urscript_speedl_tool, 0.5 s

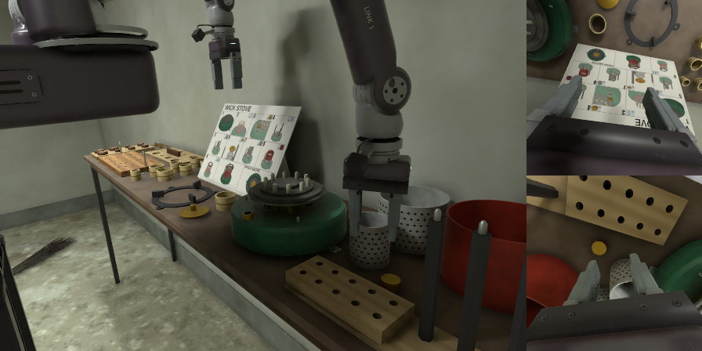R 168 250 502, -1 100 1, -91 -1 42, 48. L -106 14 1005, 1 100 -1, -60 1 80, 94. Base. Camera 352, -2 28 96, 100 6 0

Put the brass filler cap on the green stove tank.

speedl(in_tool([0.021, -0.043, 0.080, 0.00, 0.00, 0.52]), a=5) # right
rq_move(125) # right
speedl(in_tool([0.000, -0.001, 0.000, 0.00, 0.00, 0.00]), a=5) # left
rq_move(0) # left
set_base([0.000, 0.000, 0.000])
